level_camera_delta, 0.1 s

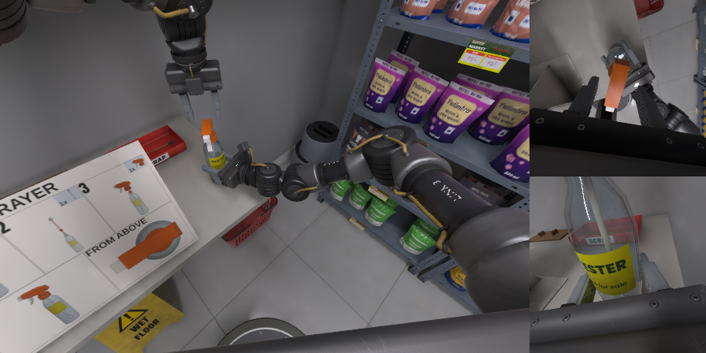R -167 516 486, -85 17 49, 50 0 87, 57. L -153 331 478, 0 100 0, 99 0 17, 54. Base. Camera 592, 0 77 64, 100 0 0

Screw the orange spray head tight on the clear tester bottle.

R500500500500500500489 L500502500 B500500500
